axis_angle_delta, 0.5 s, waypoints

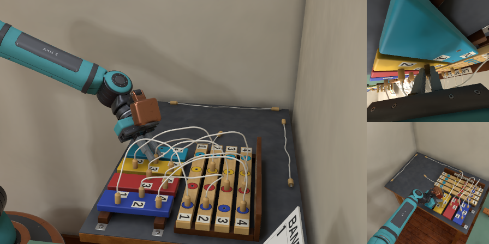R 493 -362 56, 14 -78 -61, 98 18 0, 13. Base. Camera 45 -1278 642, 46 78 -43, 86 -51 0

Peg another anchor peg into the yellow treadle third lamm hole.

position: 0.0 0.0 0.2; rotation: 0.09 0.24 0.97 0.1; gripper: 2.5
base: 0.0 0.0 0.0
